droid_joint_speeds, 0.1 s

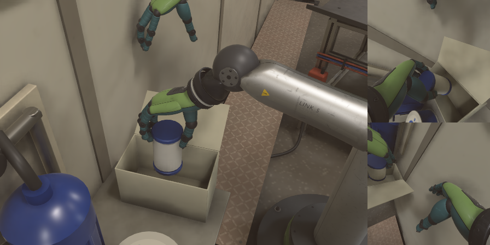R joints 22 36 -23 113 25 -84 32, 538 -245 913, 0 0 -100, 100 0 0, 96, tips 15 -12 123, 21 106 124, 4 106 125, -13 107 122, -28 104 102. L joints 37 10 -48 81 26 -59 -3, 606 -26 828, 17 7 -98, -68 73 -7, 51, tips 15 -15 125, 21 -82 125, 4 -81 125, -13 -73 121, -27 -76 109. Camera 734 461 1322, -23 -70 -67, -95 31 0

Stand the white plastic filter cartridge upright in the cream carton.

[0.00, 0.00, 0.00, 0.00, 0.00, 0.00, 0.00, 0.00, 0.000, 0.000, 0.000, 0.000, 0.000, 0.000, 0.000, 0.000, 0.000, 0.000, 0.000, 0.000, 0.000, 0.000, 0.000, -0.12, -0.07, -0.06, -0.40, -0.06, 0.43, -0.10, 0.62, 0.000, 0.000, 0.000, 0.000, 0.000, 0.000, 0.000, 0.000, 0.000, 0.000, 0.000, 0.000, 0.000, 0.000, 0.000]
